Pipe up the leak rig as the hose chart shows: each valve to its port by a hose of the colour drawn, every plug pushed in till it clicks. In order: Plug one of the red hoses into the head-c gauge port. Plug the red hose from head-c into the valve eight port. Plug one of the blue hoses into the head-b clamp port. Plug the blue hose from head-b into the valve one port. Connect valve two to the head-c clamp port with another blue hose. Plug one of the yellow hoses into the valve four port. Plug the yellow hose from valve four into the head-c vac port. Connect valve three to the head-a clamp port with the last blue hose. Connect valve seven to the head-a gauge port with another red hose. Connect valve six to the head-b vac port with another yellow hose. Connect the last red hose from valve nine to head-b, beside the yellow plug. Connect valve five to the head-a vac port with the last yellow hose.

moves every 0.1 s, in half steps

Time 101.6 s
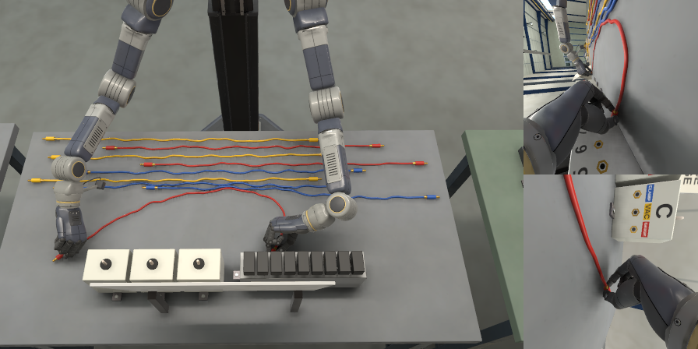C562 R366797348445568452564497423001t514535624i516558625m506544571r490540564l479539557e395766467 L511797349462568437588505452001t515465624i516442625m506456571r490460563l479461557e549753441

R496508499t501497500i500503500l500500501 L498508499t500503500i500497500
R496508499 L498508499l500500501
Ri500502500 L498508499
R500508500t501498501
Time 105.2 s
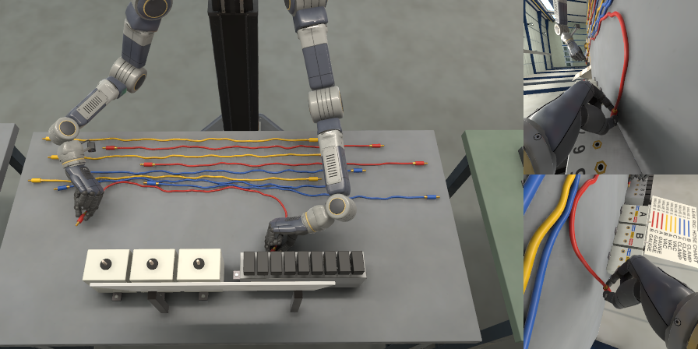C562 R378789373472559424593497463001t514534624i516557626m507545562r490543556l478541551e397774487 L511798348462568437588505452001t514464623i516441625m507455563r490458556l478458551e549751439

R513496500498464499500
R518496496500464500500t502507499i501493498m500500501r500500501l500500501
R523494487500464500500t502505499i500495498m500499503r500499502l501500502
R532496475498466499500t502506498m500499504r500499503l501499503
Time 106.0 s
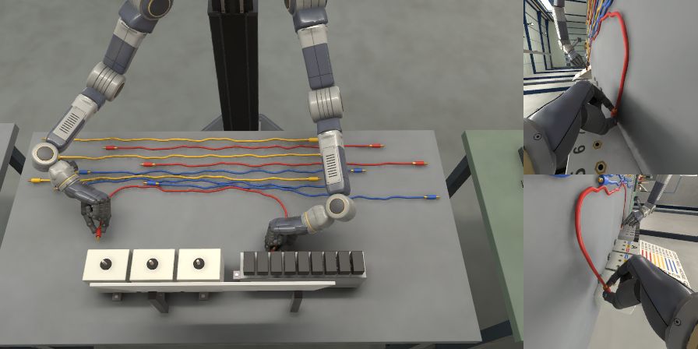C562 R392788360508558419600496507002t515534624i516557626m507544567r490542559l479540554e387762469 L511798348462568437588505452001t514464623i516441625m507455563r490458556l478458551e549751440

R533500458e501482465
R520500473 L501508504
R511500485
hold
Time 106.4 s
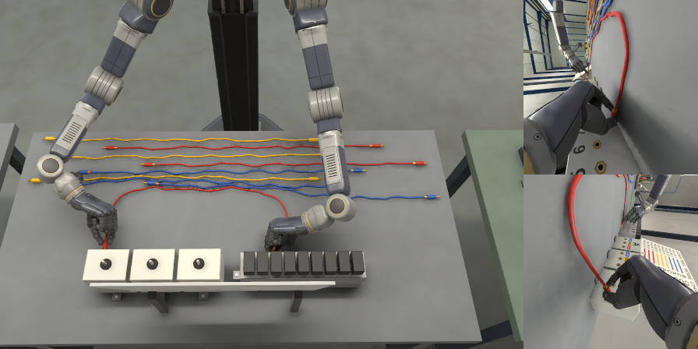C562 R397788353508558419600496507002t515534624i516557626m507544568r490542559l479540554e387759463 L511798348462568437588505452001t514464623i516441625m507455563r490458556l478458551e549752440

hold
R502498501
R503498497502504501500
R504500493504506501500
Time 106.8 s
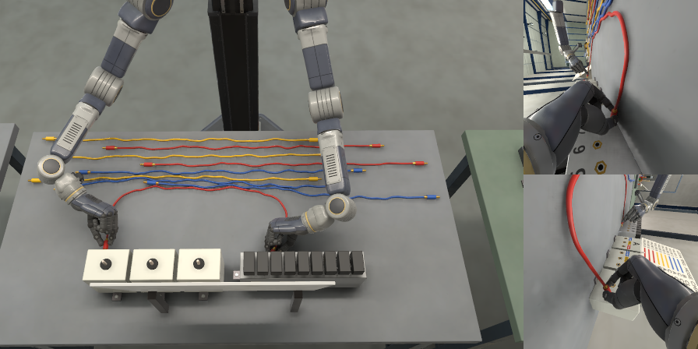C562 R397788353507559419600496506002t515534624i516557626m507544568r490542559l479540554e387759463 L511798348462568437588505452001t514464623i516441625m507455563r490458556l478458551e549752440

R505500491504508501500
R504498489504508499500
R504496489504506499500
R504496489504502501500
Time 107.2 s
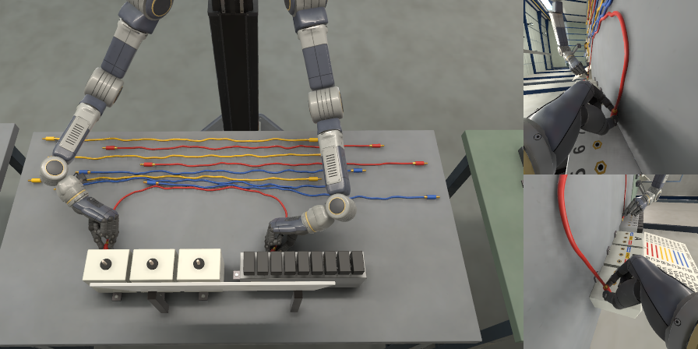C562 R398788350503561421600496501002t515534624i516557626m507544568r490542559l479540554e388758461 L511798348462568437588505452001t514464623i516441625m507455563r490458556l478458551e549752440

R503494491512502502500
R503490491521504501500
R503488491521504501500
R503488491517504499500t500506499r500500501l500500501
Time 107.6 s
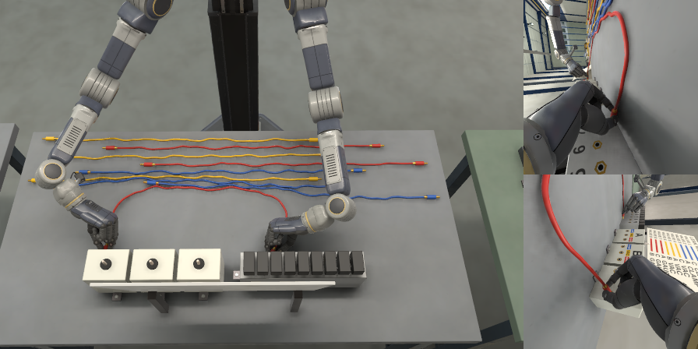C562 R398787349501570429600497498001t516534624i516557626m507544568r490542559l479540554e387753456 L511798348462568437588505452001t514464623i516441625m507455563r490458556l478458551e549752440

R501492490511502499500t498507498i501494498
R502496488t498508498i501493498m500500499r500500499l501500500
Rt499504499i500496499r500500499l501500499
Rt501502500
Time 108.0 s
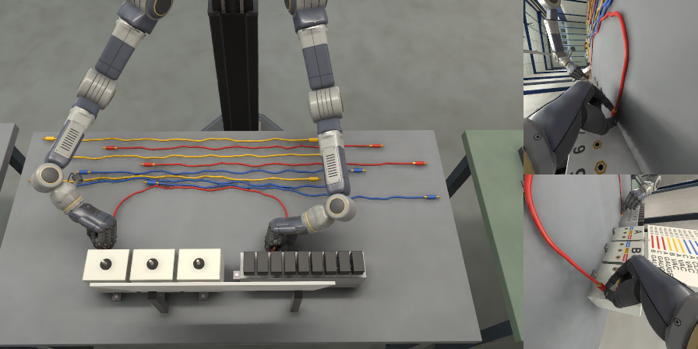C562 R398786347501574433600496497000t514539623i517553625m507544567r490542559l479540554e387750453 L511798348462568437588505452001t514464623i516441625m507455563r490458556l478458551e549752440

Ri500498499r500500501
Rt502502500i501497499
R502502501r500500501
R501502503497500501500t501499500i500501500m500500502r500499501l500500501
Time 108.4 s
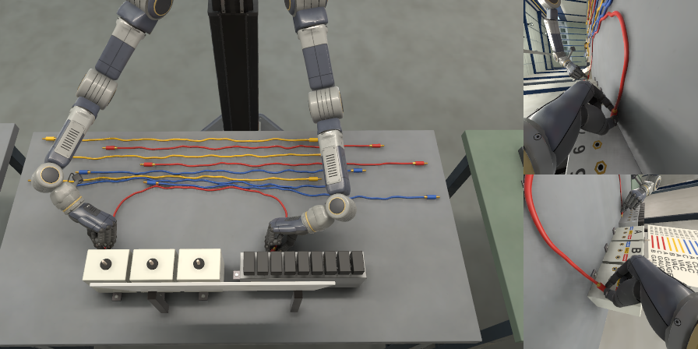C562 R398786347501574432600496497000t515539624i517553624m507544567r490542560l479540554e387750453 L511798348462568437588505452001t514464623i516441625m507455563r490458556l478458551e549752440

R502504507494498500500t501495501i499506501m500499505r500500502l501499503
R501506511494496500500t500491501i498510501m500499507r500500502l501498503
R499508510494496500500t501492501i499509501m500500502r500500502l501498503
Rt500494500i499506500m500500502r500500502l500500502
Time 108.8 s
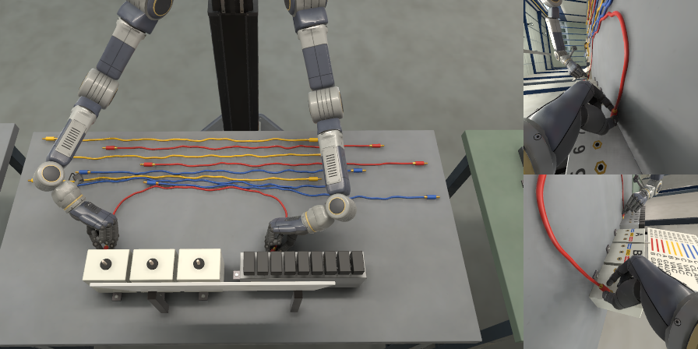C562 R398788348502571429600496500006t515531625i516561625m507543573r490541562l479538557e387753455 L511798348462568437588505452001t514464623i516441625m507455563r490458556l478458551e549752440

Rt500498500m500500501r500500502l500500502
Rr500500502
Rl500500501
Rr500499501
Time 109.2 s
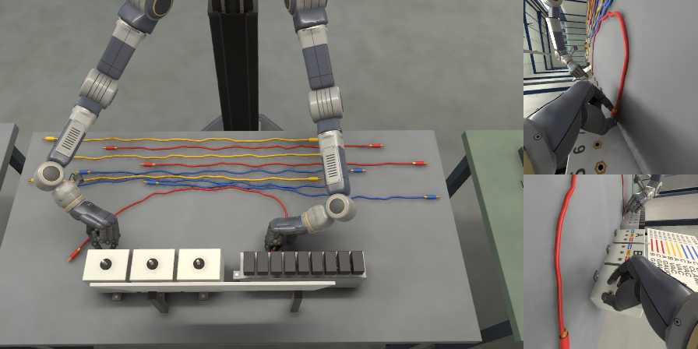C562 R398788348502570429600496500009t515529624i515563625m507543574r490541565l479538559e387753456 L511798348462568437588505452001t514464623i516441625m507455563r490458556l478458551e549752440

Rr500499501
hold
hold
R503488505t500504499i500498499
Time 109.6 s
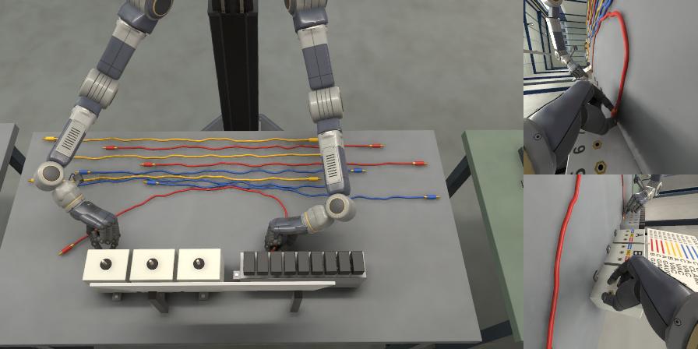C562 R398788348502570429600496500009t515529625i515563625m507543574r490540566l479538559e387753456 L511798348462568437588505452001t514464623i516441625m507455563r490458556l478458551e549752440

R501476509500502500500t501508498i501494498m500500498r500500498l500501498
R496466511500512500500t500503500i500499500m499500500r500500501l500501500
R491458514499522502500t500504499i500497500m500500499r500500499l500501499e485514531
R481460513497530501500t500504499i500496499m500500497r500500497l501500497e486514535
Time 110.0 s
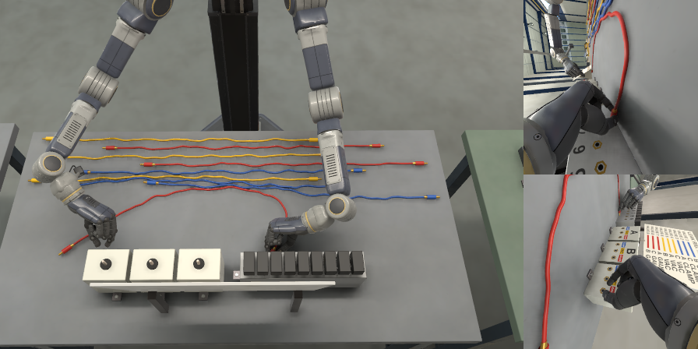C562 R397781350496570429600497491002t515534624i516560625m506543573r490540565l479539559e385755460 L511798348462568437588505452001t514464623i516441625m507455563r490458556l478458551e549752440

R468470508498534499500t500496501i500502501m500500501r500500501l500500501
R463484503498536499500
R461494497500536500500r500500502l500500502
R461502497500536500500r500500501l500500501
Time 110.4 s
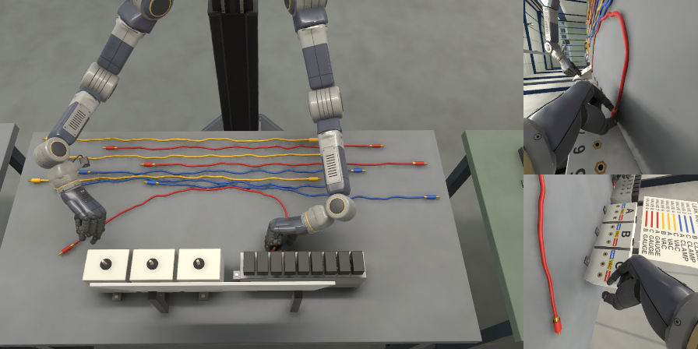C562 R388777351478570432594496465006t515531625i516562625m506543574r490540566l478539559e384758466 L511798348462568437588505452001t514464623i516441625m507455563r490458556l478458551e549752440

R461506496497536501500
R461512496497536501500
R461514496497536501500
R461518496497536501500
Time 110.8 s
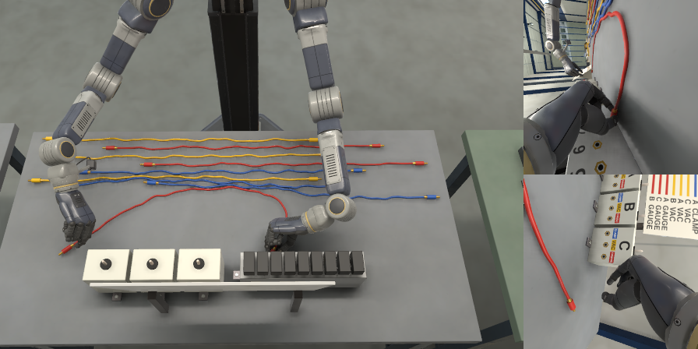C562 R378779350460569440581496442007t515531625i516562625m506543574r490540566l478539560e386761468 L511798348462568437588505452001t514464623i516441625m507455563r490458556l478458551e549752440

R464524494499534502500
R464528494499530502500
R468530496497526501500
R477526499497518501500
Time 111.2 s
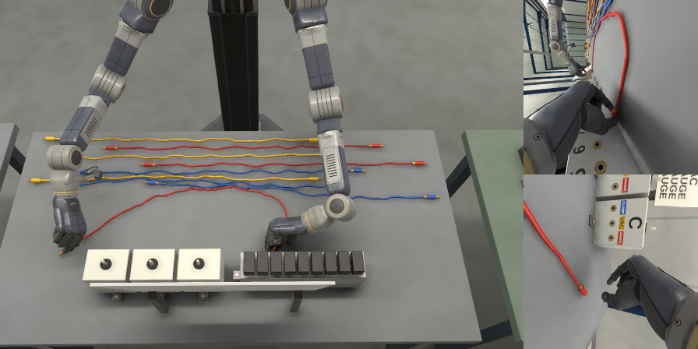C562 R370785349447568450566496425007t515531625i516562625m506543574r490540566l478539560e389763468 L511798348462568437588505452001t514464623i516441625m507455563r490458556l478458551e549752440

R485518499500510500500
R492508499
hold
hold
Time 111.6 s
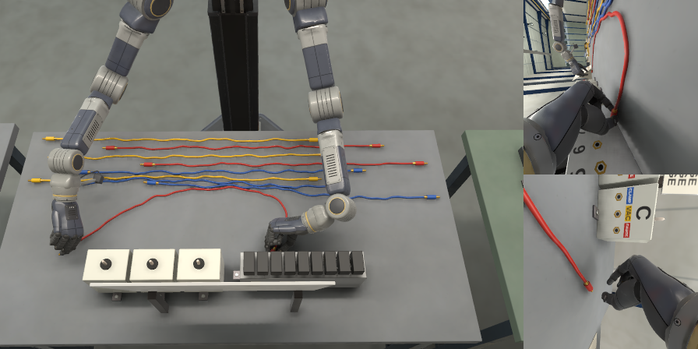C562 R367788349444568452562496422007t515531625i516562625m506543574r490540566l478539560e389763468 L511798348462568437588505452001t514464623i516441625m507455563r490458556l478458551e549752440

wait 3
R503500499
hold
R502498501
hold
hold
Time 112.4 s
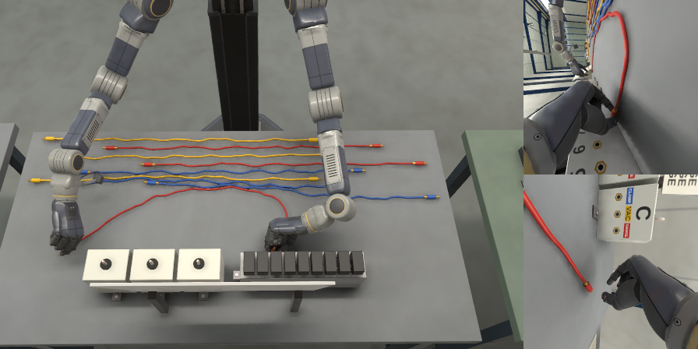C562 R367788349444568452562496422007t515531625i516562625m506543574r490540566l478539560e389763468 L511798348462568437588505452001t514464623i516441625m507455563r490458556l478458551e549752440

R504506508500498500500
R506516513500496500500
R507526517500494500500
R509534518500494500500
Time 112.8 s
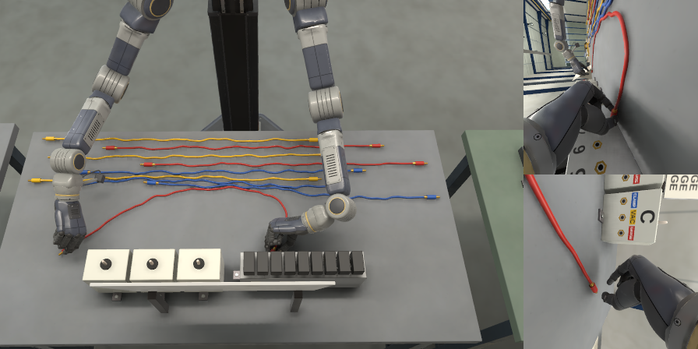C562 R368790350445568451564496423007t515531625i516562625m506543574r490540566l478539560e390765470 L511798348462568437588505452001t514464623i516441625m507455563r490458556l478458551e549752440

R506536515e500508513
R504534508
R501522503
R502512501
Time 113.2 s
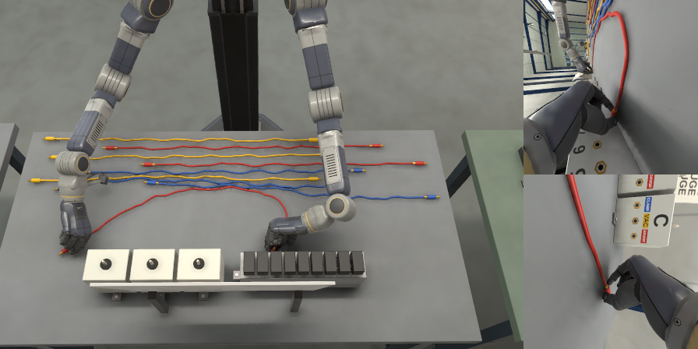C562 R369798352446568450565496424007t514531625i516562625m506543574r490540566l478539560e391766472 L511798348462568437588505452001t514464623i516441625m507455563r490458556l478458551e549752440

R501510503
hold
Rt503500500i500501500
hold
Rt503506500i500496500
Rt502506500
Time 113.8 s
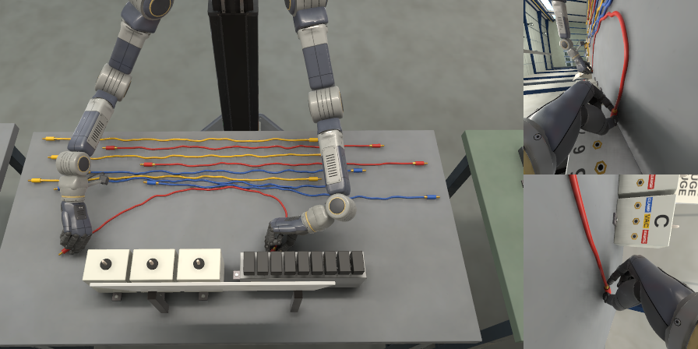C562 R369798352446567449565495424007t513531624i515563625m506543574r490540566l478539560e391766472 L511798348462568437588505452001t514464623i516441625m507455563r490458556l478458551e549752440

Ri500495500
Rt502506500i501493500
Rt502502500i501493500
Rt502504499i501494498r500500499
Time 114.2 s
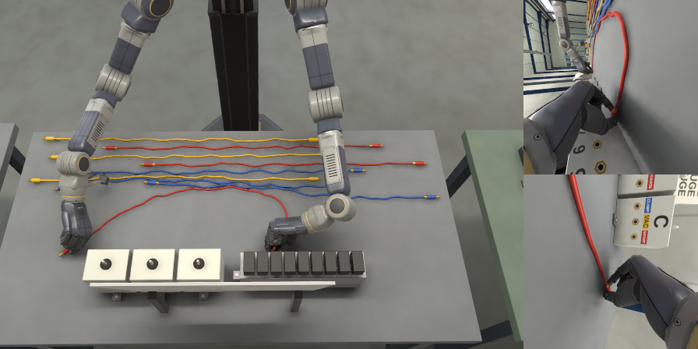C562 R369798352446567449565495425001t513535625i515559627m506543574r490540566l478539560e391766472 L511798348462568437588505452001t514464623i516441625m507455563r490458556l478458551e549752440

Rt503510496i502489495m500500498r500500498l501500498
Rt503516494i503484493m500500497r500500497
Rt503516494i503483493m500500497r500500497l501500497
Rm500500497r500500497
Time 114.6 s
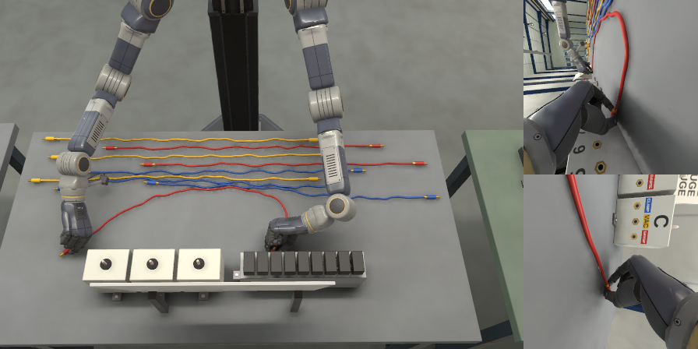C562 R369798352446567449565495425000t514537624i516559626m506544572r490540564l479539557e391766472 L511798348462568437588505452001t514464623i516441625m507455563r490458556l478458551e549752440

R499508504m500500497r500500497l501500498
R499506508502500501500m500500497r500500497l500500498
R501500515501498503500t502514495m500500497r500500497l500500498
R507488530499494504500
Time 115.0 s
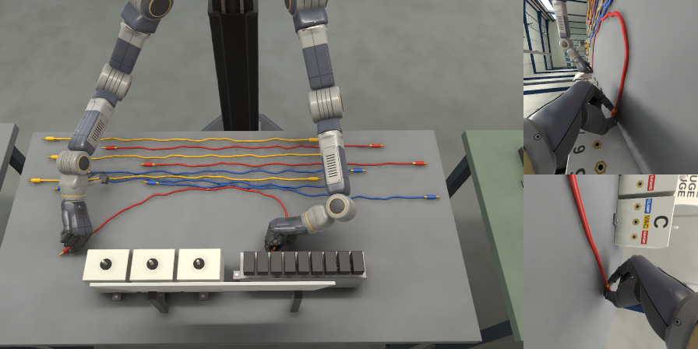C562 R369798353446567449566495425000t514537624i516559626m506544569r491540561l479539555e391767474 L511798348462568437588505452001t514464623i516441625m507455563r490458556l478458551e549752440

R513476542496488505500i503483494m500500497r500501497l500501498
R515472549496478507500t502510497i502488496m500500497l500501498
R518476548496470507500t502512496i502486495m500500497l500501498
R519480538494464504500t502513496i502485495m500500497r499501499
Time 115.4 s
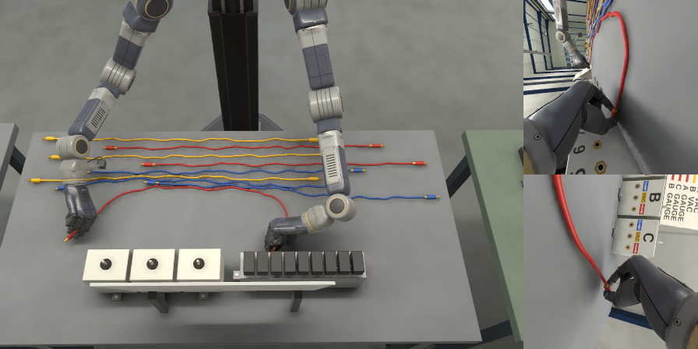C562 R372793362450563441575496433000t514536624i516559626m506544565r491541558l479540552e392771483 L511798348462568437588505452001t514464623i516441625m507455563r490458556l478458551e549752440

R518486527495462503500t502515495i503483494m500501498r499501499l500501499
R518488521497462503500
R520490517497464501500t503516494i503484494r500501499l500501499
R519490513497464501500r500502499
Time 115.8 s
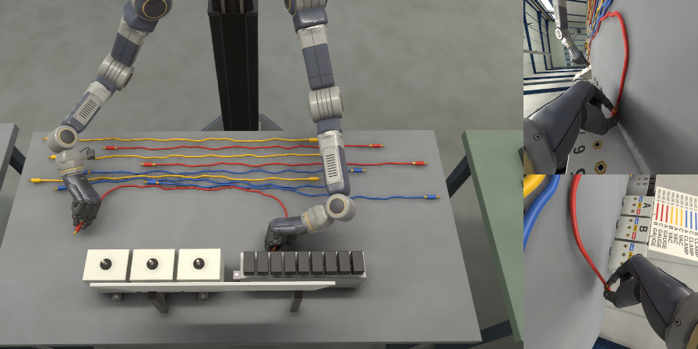C562 R377790367469560426591496459000t513536624i516558626m507545563r490542556l478541551e389770486 L511798348462568437588505452001t514464623i516441625m507455563r490458556l478458551e549752440

R520492511497462501500
R522494505498462499500t503514496i502487495
R523494499498464499500t502512497i501488496e472472472
R528494491498464499500t502510497i501490497
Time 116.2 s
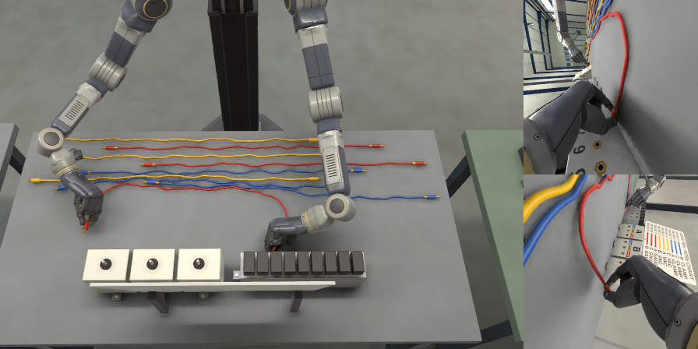C562 R382789368491558419599496486001t514536624i516558626m507545563r490543556l478542551e384765482 L511798348462568437588505452001t514464623i516441625m507455563r490458556l478458551e549752440

R535494482500464500500t502508498i501493498
R546494463500470500500m500500501r500500501l500500501
R551496449500478500500
R546500450
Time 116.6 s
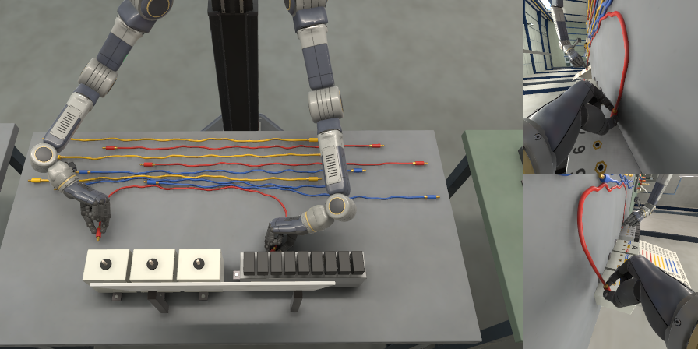C562 R392788360510558419600496509001t514536625i516558626m507545563r490543557l478542551e382758469 L511798348462568437588505452001t514465623i516441625m507455563r490458556l478458551e549752440

R535500457500502500500
R525500470500508500500t502510497i501491497
R516500484500508500500t501508497i500493497
R508498494
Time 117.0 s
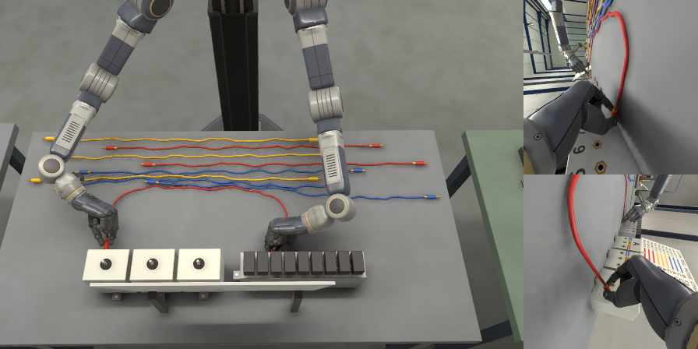C562 R397788353508558419600496507001t514536625i516558626m507545564r490543557l478542552e384757464 L511798348462568437588505452001t514464623i516441625m507455563r490458556l478458551e549752440

R503500499500502500500
Rt502508498 Lt501494498r500499500
hold
R501498503
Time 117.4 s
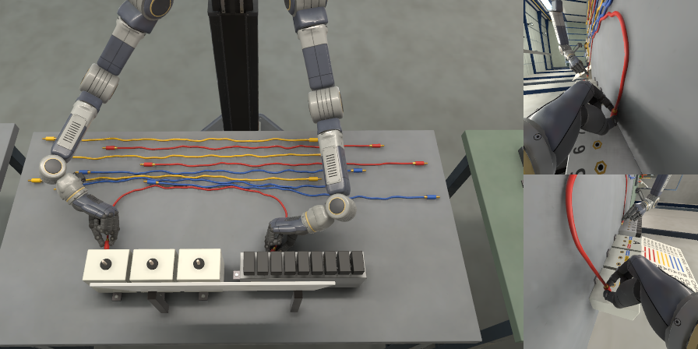C562 R398789353507558419600496505001t514536624i516558625m507545564r490543557l478542552e384757464 L511798348462568437588505452001t514464623i516441625m507455563r490457556l478458551e549752440

R500496500504504501500
R499496496508508501500
R503494492508510501500
R504494493508508501500
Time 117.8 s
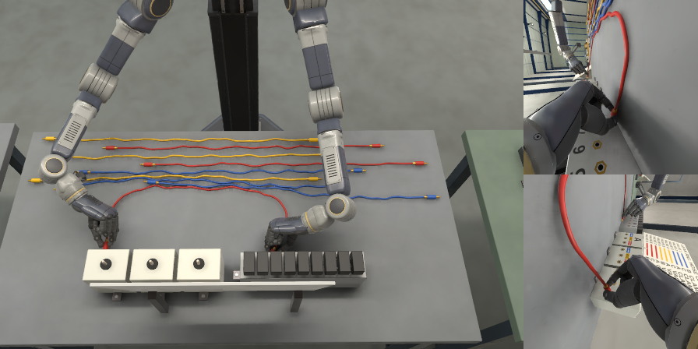C562 R397788352503562421600496500001t514536624i516558625m507545564r490543557l478542552e384757464 L511798348462568437588505452001t514464623i516441625m507455563r490457556l478458551e549752440

R503496491506506500500
R502498488
R503494491506502500500
R503492492512504502500e489476482
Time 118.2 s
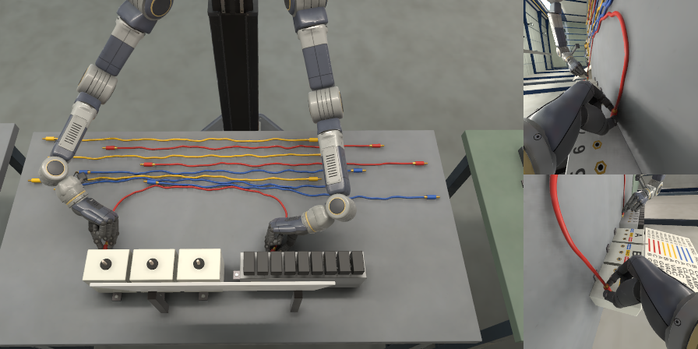C562 R398788349500565424600496497001t514536624i516558625m507545564r490543557l478542552e384755461 L511798348462568437588505452001t514464623i516441625m507455563r490457556l478458551e549752440

R504492493514506503500
R503492492512504502500
R503494492506502500500t501509497i501492498
Rt501511497i502491498
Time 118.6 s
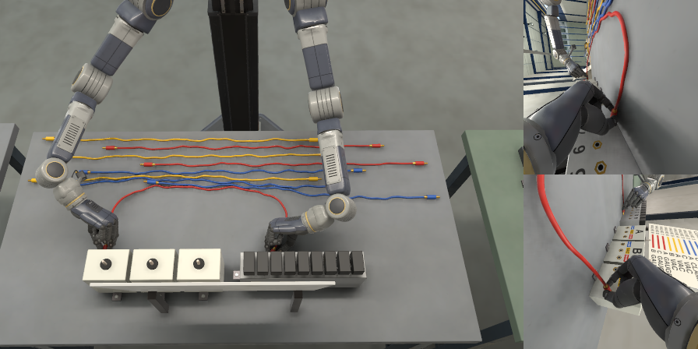C562 R398787348498572430600497494001t515535624i516558625m507545564r490543557l478542552e382751458 L511798348462568437588505452001t514464623i516441625m507455563r490457556l478458551e549752440

R501498496t501513496i502489497
Rt501514496i502488496m500500499r500500499l501500499
Rt501515495i502486495
Rt501516494i502484494
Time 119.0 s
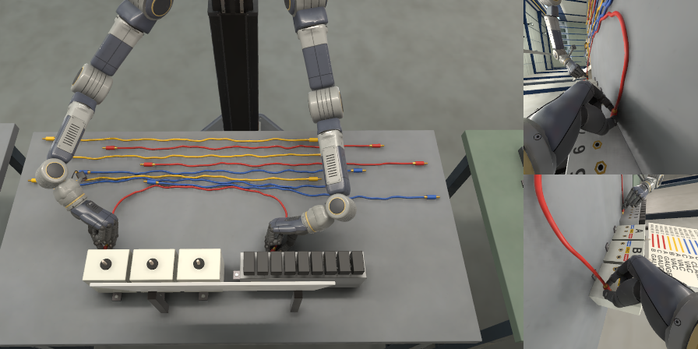C562 R398787348498572430600497494000t515536624i516558626m507545563r490543556l478542551e382750458 L511798348462568437588505452001t514464623i516441625m507455563r490457556l478458551e549752440

Rt500512496i501488496
R502500501498498499500t500504499i500496499
R501502503498494499500t500499500i500501500
R501504503498492499500t501498500i501502500
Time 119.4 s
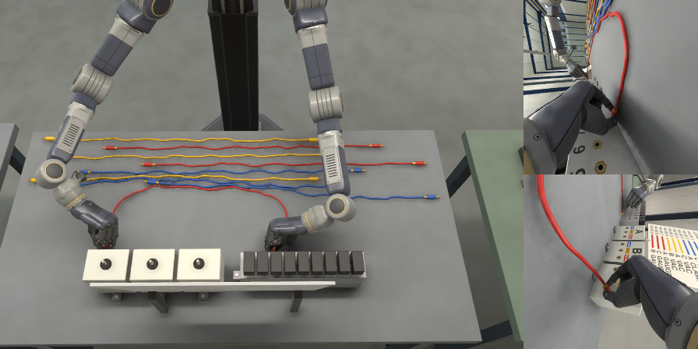C562 R398787348499571430600497496002t514535625i516559626m507545563r490543556l478542551e383750458 L511798348462568437588505452001t514464623i516441625m507455563r490457556l478458551e549752440

R501504503498492499500t500497500i500503500
R501504503498496499500t501496500i500504500
Rt501496500i499504500m500499505r500498503l500498502
Ri499502500m500499504r500498506l501498505
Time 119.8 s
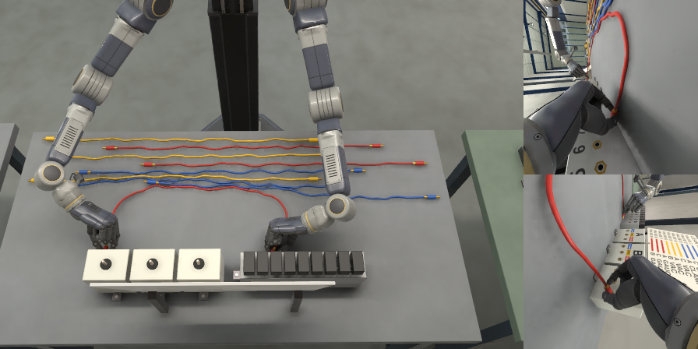C562 R398788348502570429600496499007t515532625i516562626m507545563r490543556l478542551e383750457 L511798348462568437588505452001t514464623i516441625m507455563r490457556l478458551e549752440

Rt500499500m500499507r500499504l500499504
Rr500500502l500499503
Rm500501504r500500502
Rt500506500i501493500m499500505r500499505l501499504
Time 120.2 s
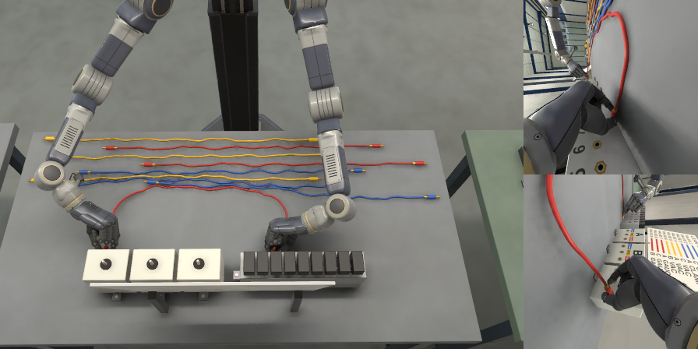C562 R398788348502570429600496499009t515530625i515564626m507544570r490541561l478540555e383750457 L511798348462568437588505452001t514464623i516441625m507455563r490457556l478458551e549752440

hold
Rt500506500i501493500
Rt500501499i500495499
Rt501512496i502486495m500500498r500500499l500500499
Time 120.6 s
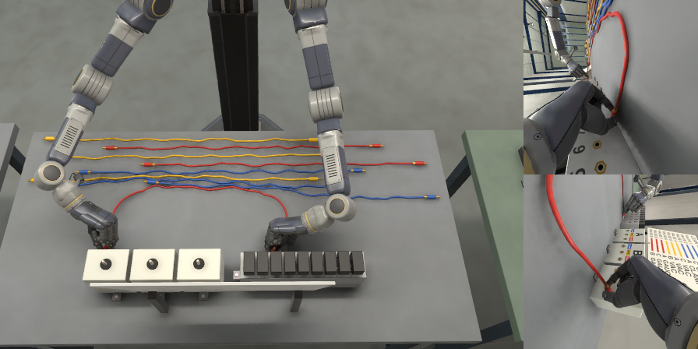C562 R398788348502570429600496499002t515534625i516559627m506543575r490540566l479539559e383750457 L511798348462568437588505452001t514464623i516441625m507455563r490457556l478458551e549752440

Rt502523490i504476489m501500497r500500497l500500498
Rt504532485i506470484l501500497
Rt504531486m500500497r500500497
R503498499m500500497r500500497l501501497
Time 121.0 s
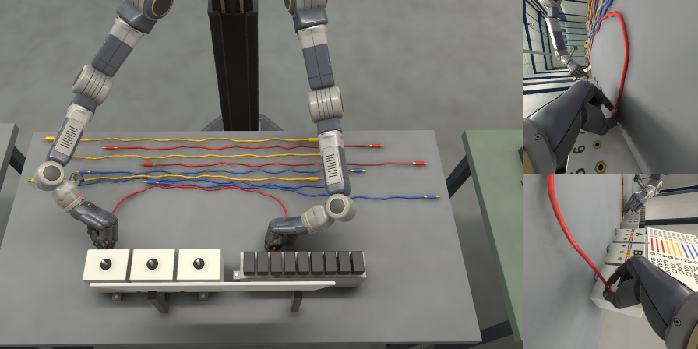C562 R398788348502570429600496499000t515535624i517556626m507544571r490540563l479539556e383750457 L511798348462568437588505452001t514464623i516441625m507455563r490457556l478458551e549752440

R503496491m500500497
R501494484m500500497r500500497l500500498
R501494477m500500497r500500497l500500498
R501494477
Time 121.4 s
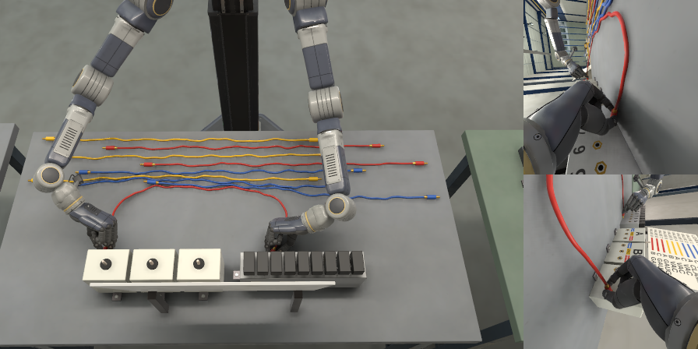C562 R398788347502571430600496500000t516536624i517556625m506544567r491540559l479539554e384749454 L511798348462568437588505452001t514465623i516441625m507455563r490457556l478458551e549752440

R501494477m500500497r500501498l500501498
R500496487
R499498496
R500498500m500501498r499501499l500501499
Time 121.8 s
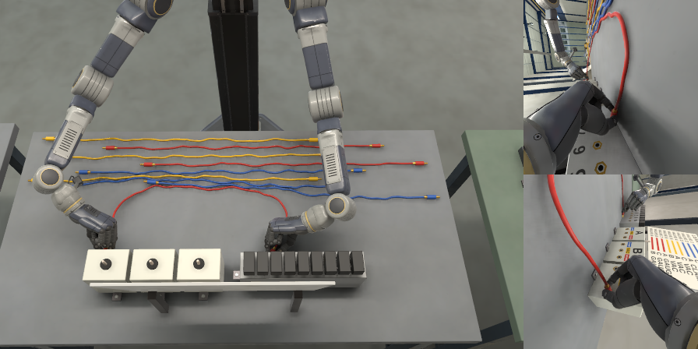C562 R398787346502571429600496499000t517536624i517556625m506544565r491541557l479540552e384748454 L511798348462568437588505452001t514465623i516441625m507455563r490457556l478458551e548751439

hold
hold
R502498501t502523491i504477490r500501499 Lt501493498i501508498
R501498503t500508497i501492497r501500500 Lt502488496i502513496
